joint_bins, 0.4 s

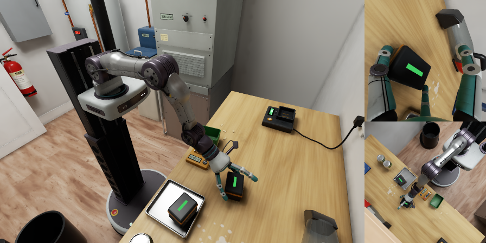R joints 4 75 82 -30 58, 652 -38 68, 80 -5 -60, 27 -87 43, 119, tips 0 -67 124, 59 34 123, -59 34 124. Torso joints 820. Camera 683 -427 630, -42 66 -63, 86 51 -4

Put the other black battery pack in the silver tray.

128 128 128 128 128 212 128 130 128 128 128 128 149 116 132 128
